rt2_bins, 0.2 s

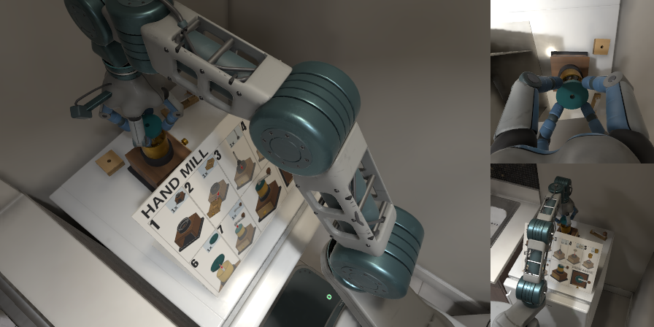R 692 -38 195, 6 -1 -100, 65 -76 5, 54, tips 0 -36 157, 37 0 157, 0 37 157, -37 0 157. Base. Camera 335 161 696, 25 -42 -87, -82 -57 5

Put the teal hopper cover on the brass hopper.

0 128 128 124 128 130 130 193 128 128 128 129 128 128 128 128 128 128 128 128 128 128 128
